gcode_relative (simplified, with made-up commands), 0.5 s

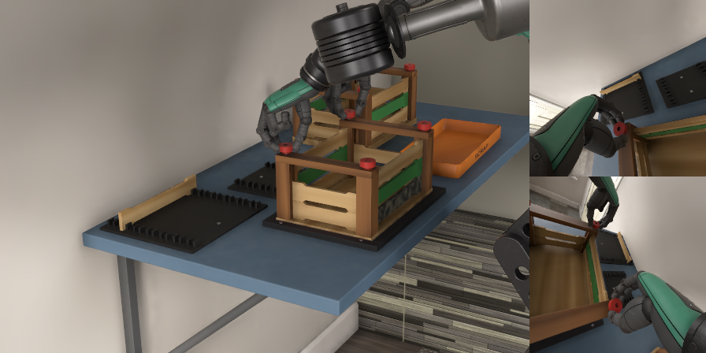R 519 -128 157, -2 0 -100, 65 76 -1, 19, tips 15 30 124, 24 64 125, 6 64 125, -10 42 56, -22 41 51. L 520 121 157, 1 0 -100, -95 -31 -1, 19, tips 15 -30 124, 23 -63 125, 6 -64 125, -10 -43 56, -22 -42 51. Base. Camera -284 1435 667, 51 -79 -35, -84 -54 -3

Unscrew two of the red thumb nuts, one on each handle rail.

T1 G91 G1 X1.1 Y0.0 Z0.2 A0.5 B-0.4 C44.5 S3.8
T1 M100 (middle) -0.6 -1.0 -0.3
T2 G91 G1 X0.7 Y0.4 Z0.2 A-0.1 B0.3 C44.6 S3.6
T2 M100 (thumb) -0.6 5.2 2.8
T2 M100 (index) 0.5 -2.9 0.9
T2 M100 (middle) -0.3 -3.7 2.0
T2 M100 (ring) 0.2 -1.2 0.0
